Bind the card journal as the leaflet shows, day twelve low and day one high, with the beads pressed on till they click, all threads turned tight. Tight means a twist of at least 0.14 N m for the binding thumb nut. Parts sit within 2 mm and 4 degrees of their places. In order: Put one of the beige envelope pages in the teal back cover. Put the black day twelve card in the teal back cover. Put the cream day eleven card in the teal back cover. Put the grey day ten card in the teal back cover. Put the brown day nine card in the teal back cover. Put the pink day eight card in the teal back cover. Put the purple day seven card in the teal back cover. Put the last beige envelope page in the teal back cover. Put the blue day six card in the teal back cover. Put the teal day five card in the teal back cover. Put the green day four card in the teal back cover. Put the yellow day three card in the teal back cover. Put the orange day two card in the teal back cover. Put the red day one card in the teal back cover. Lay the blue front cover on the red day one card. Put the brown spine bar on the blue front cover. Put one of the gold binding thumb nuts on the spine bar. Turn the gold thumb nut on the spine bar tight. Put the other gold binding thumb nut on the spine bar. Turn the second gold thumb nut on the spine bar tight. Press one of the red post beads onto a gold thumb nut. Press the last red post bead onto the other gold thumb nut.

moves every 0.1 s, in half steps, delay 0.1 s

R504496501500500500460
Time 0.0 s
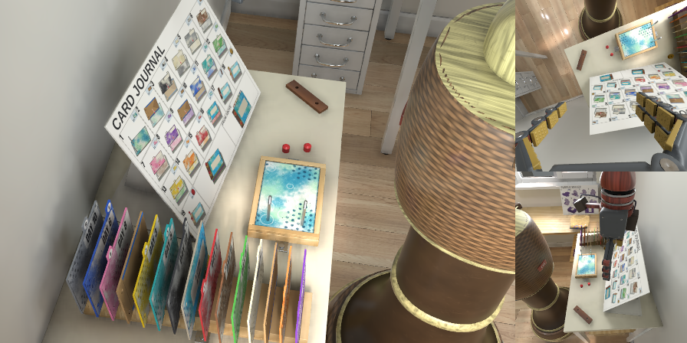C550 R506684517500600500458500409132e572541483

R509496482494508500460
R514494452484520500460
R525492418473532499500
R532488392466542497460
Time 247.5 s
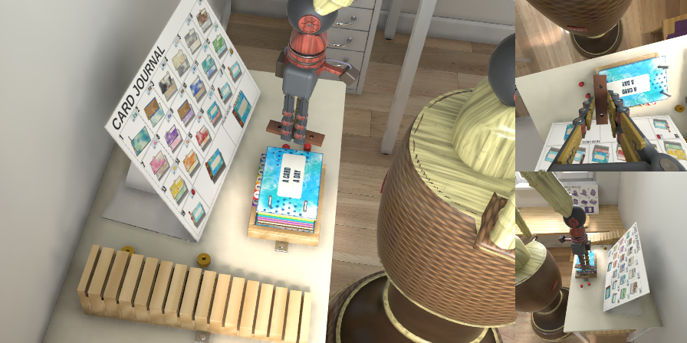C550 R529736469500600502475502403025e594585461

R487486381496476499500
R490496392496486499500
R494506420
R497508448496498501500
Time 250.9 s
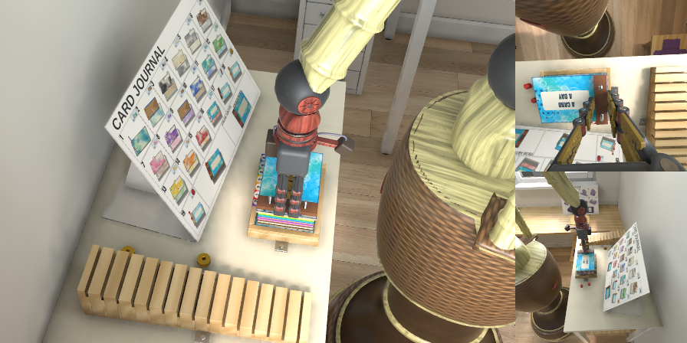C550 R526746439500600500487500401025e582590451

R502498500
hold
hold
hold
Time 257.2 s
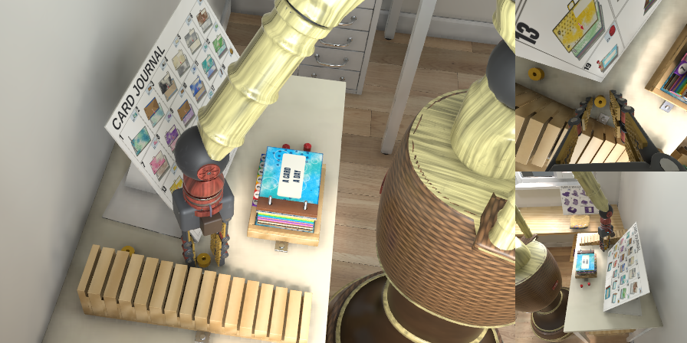C550 R489763420500600500592500538036e551611438

hold
hold
hold
hold
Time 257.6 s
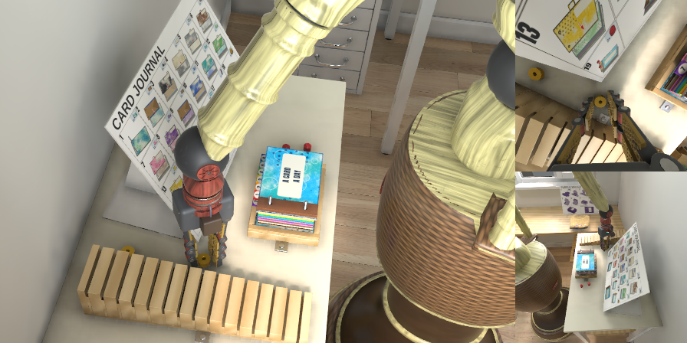C550 R489763420500600500592500538022e551611438

hold
hold
hold
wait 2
R502478500
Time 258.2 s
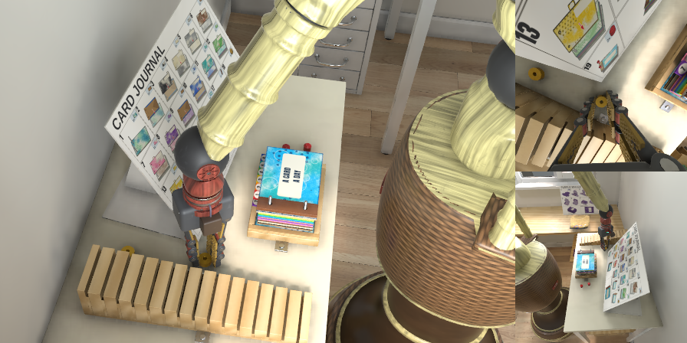C550 R489763420500600500592500538022e551611438

R506458501500498500500
R518444511500484502500
R537444524500468500500
R555434535500452500500
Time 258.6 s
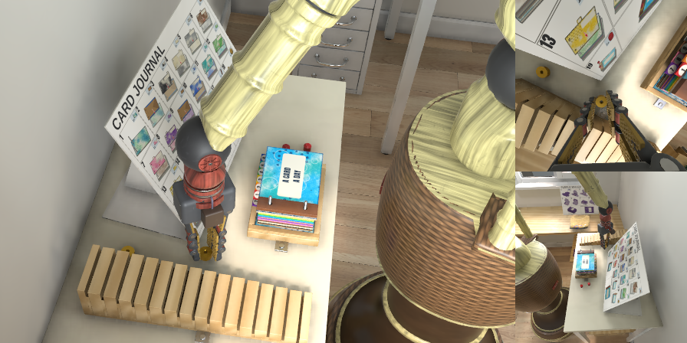C550 R492755421499600500589501545022e558604441

R566420542500442498500
R573414546500434498500
R574416548500428498500
R574428550500428498500
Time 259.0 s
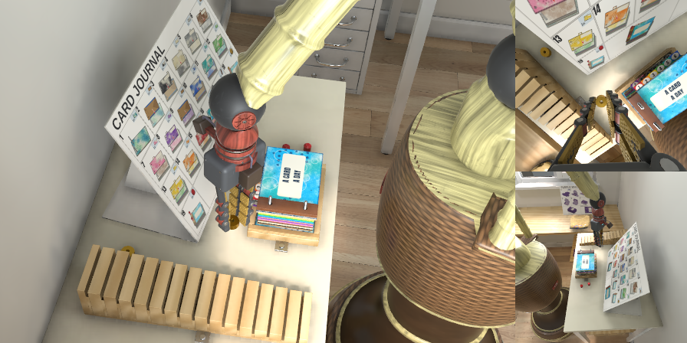C550 R505740430499600499562501578022e576591448

R568442548502432499500
R550464538502450499500
R533482523503468497500
R515494512501484496500
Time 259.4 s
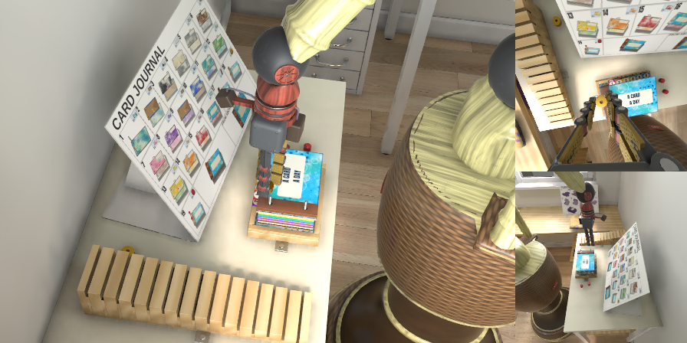C550 R517730439499600499525501597022e589585453

hold
Re510510501
hold
hold
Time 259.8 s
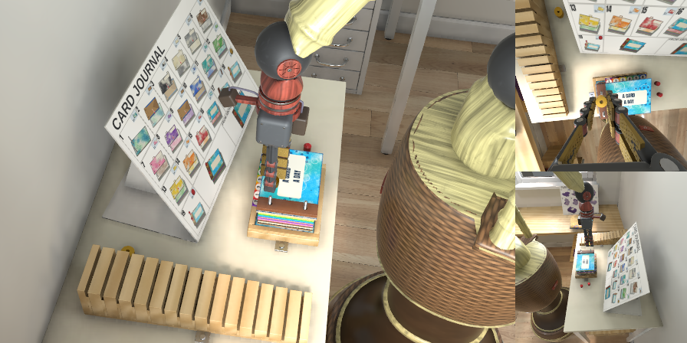C550 R518730439500600500520500598022e590585453

hold
hold
hold
hold
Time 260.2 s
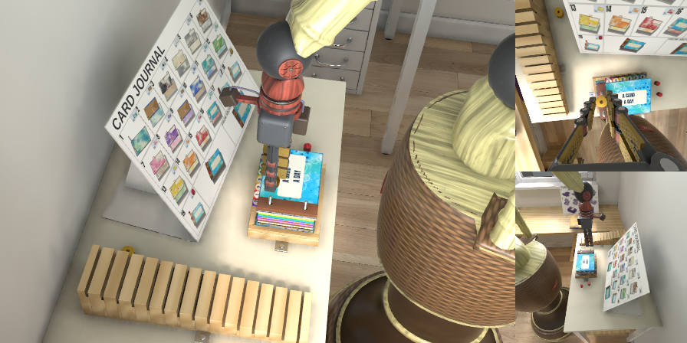C550 R518730439500600500520500598022e590585453

R504496501
R504498501
R504510501
R502526500502500500500
R500534500
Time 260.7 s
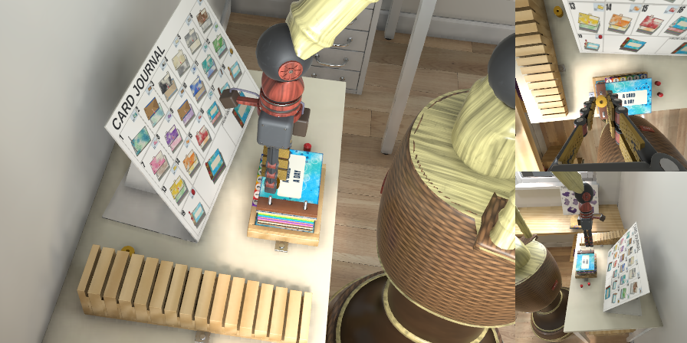C550 R518732439500600500520500598022e588586453

R500534498
R502526500
R504518501
R504516501
